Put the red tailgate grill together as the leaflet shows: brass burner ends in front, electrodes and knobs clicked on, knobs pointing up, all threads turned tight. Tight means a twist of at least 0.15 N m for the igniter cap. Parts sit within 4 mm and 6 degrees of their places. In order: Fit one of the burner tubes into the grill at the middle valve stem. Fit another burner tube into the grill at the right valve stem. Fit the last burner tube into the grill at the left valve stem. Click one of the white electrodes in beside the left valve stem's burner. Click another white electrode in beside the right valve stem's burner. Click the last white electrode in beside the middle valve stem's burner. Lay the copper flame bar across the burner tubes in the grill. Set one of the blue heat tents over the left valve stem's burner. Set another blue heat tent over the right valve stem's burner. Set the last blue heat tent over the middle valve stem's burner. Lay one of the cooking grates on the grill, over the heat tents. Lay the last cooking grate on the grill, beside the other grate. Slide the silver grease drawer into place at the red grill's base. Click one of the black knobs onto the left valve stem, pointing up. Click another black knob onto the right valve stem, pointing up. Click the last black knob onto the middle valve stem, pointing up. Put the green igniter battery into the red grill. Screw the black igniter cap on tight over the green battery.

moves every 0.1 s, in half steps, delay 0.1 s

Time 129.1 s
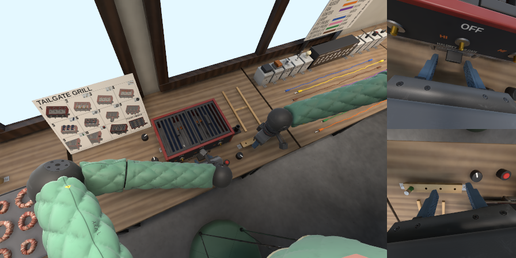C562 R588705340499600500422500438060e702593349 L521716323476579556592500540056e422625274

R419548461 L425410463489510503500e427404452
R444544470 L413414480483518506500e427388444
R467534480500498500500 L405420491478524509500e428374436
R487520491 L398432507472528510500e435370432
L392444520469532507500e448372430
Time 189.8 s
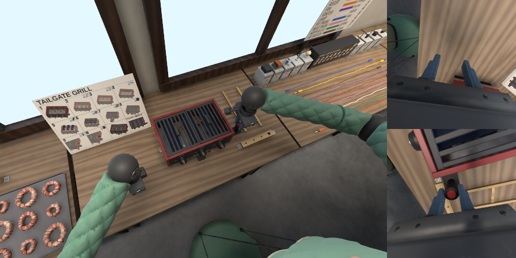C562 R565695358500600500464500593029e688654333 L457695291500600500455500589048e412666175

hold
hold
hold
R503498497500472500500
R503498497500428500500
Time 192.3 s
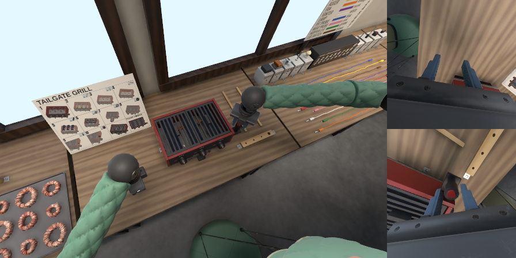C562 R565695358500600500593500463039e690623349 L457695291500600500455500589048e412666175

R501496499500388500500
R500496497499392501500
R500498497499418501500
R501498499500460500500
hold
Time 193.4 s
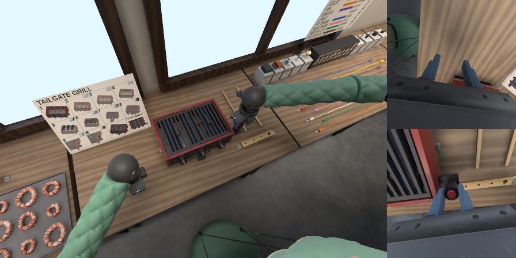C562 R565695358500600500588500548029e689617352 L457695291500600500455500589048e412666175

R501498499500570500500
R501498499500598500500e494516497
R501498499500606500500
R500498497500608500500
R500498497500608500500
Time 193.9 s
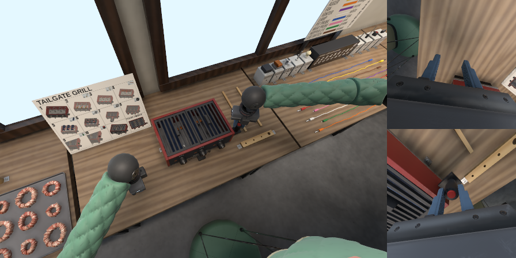C562 R565695358500600500598500479029e690620350 L457695291500600500455500589048e412666175

R500498497500608500500
R500498497500610500500
R500498497500606500500
R500498497500606500500e491524495
R500498497500610500500
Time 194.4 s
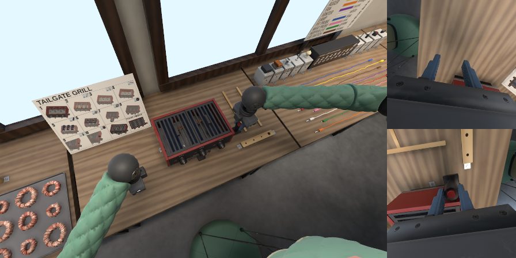C562 R565695358500600500546500411029e691627347 L457695291500600500455500589048e412666175

R500498497500608500500
R500498497500608500500
R500498497500608500500
R500498497500610500500e491526492
R500498497500606500500
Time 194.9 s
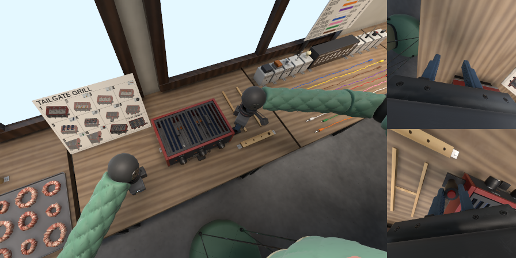C562 R565695358500600500442500418029e691634344 L457695291500600500455500589048e412666175

R500498497500606500500
R501498499500606500500
R501498499500596500500
R501498499500576500500
R501498499500564500500e490516496
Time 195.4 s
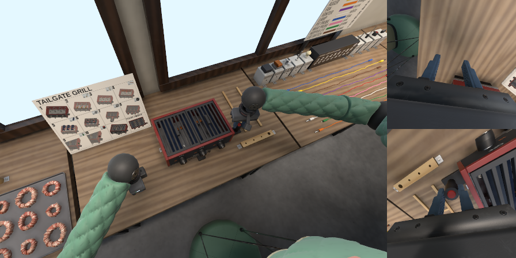C562 R565695358500600500400500496029e690642340 L457695291500600500455500589048e412666175

R501498499500560500500
R501498499500560500500
R501498499500558500500
R501498499500560500500
R501498499500500500500
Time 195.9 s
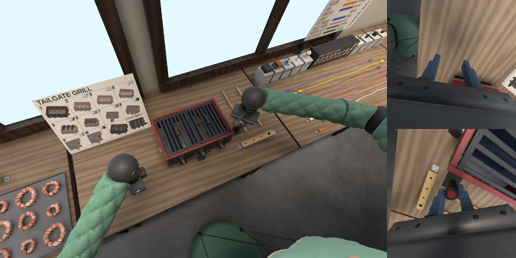C562 R565695358500600500410500544029e690646338 L456695291500600500455500589048e412666175

hold
hold
hold
hold
hold
R501498499500508500500
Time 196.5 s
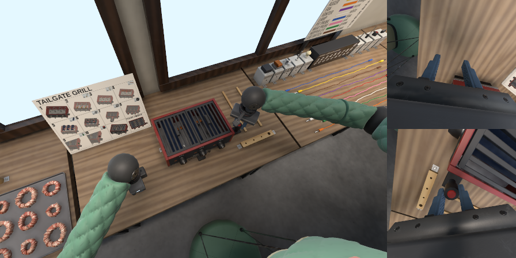C562 R565695358500600500410500544029e689647338 L457695291500600500455500589048e412666175

R501498499500514500500
R501498499500520500500
R501498499500520500500
R501498499500514500500
hold
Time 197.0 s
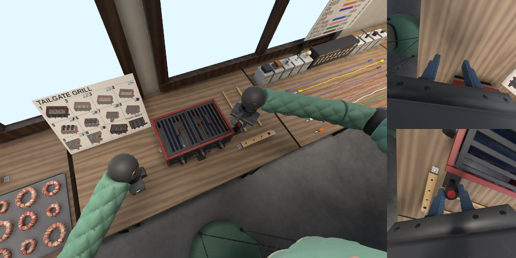C562 R565695358500600500416500554029e689648337 L457695291500600500455500589048e412666175

hold
R501498499500502500511
hold
hold
hold
R503494497
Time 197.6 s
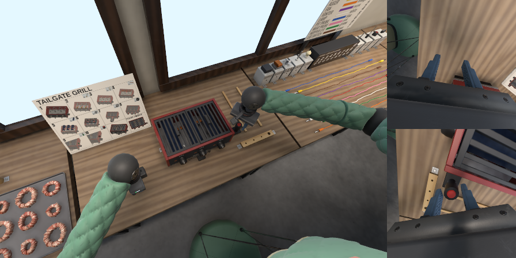C562 R565695358500600500417500555040e689648337 L457695291500600500455500589048e412666175

R501476496
R506454497501500501530
R528440490e519470506
R554434479e545456498
R575436471
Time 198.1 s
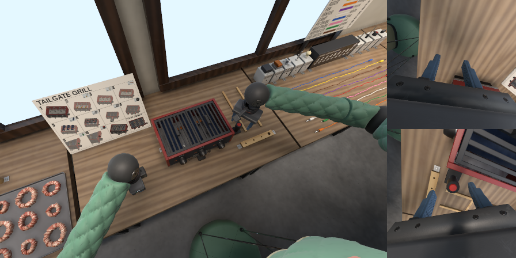C562 R567688358500600500417500556070e692645338 L456696291500600500455500589048e412666175

R588442467
R591448464
R584456465
R563466473
R545474481
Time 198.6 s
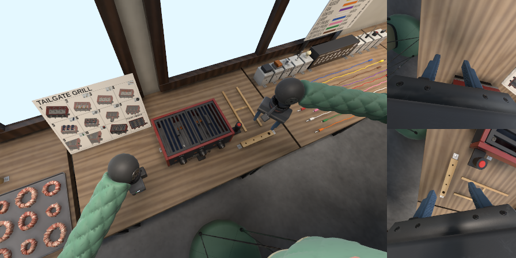C562 R588674350499600501417499556070e713629330 L457695291500600500455500589048e412667175

R521486489
hold
hold
hold
hold
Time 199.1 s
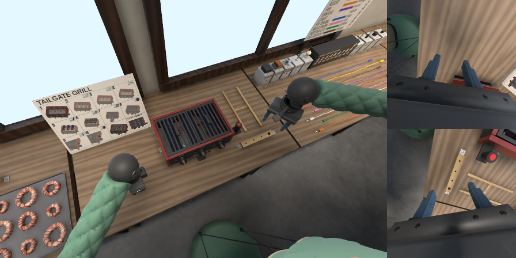C562 R594671348500600500417499556070e719624327 L457695291500600500455500589048e412667176

hold
hold
R498496496
hold
hold
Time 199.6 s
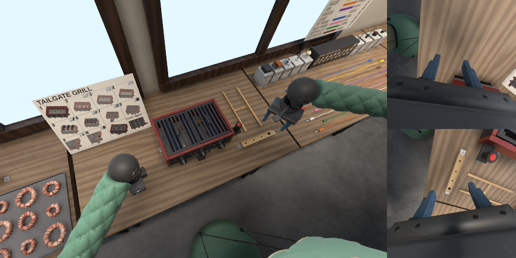C562 R594670347500600500417500556070e719624327 L457695291500600500455500589048e412667175

hold
hold
hold
hold
hold
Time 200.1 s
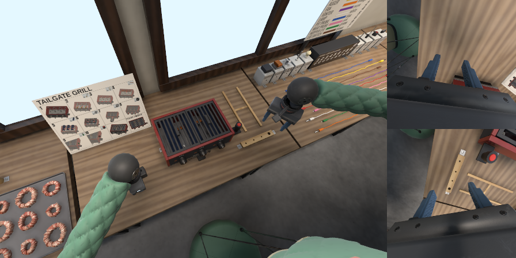C562 R594670347500600500417500556070e719625327 L457695291500600500455500589048e412667176

hold
hold
hold
hold
hold
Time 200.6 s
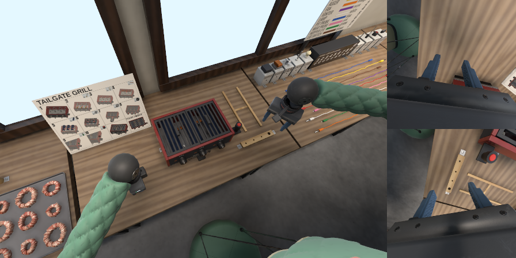C562 R594670347500600500417500556070e719625327 L457695291500600500455500589048e412667175

done
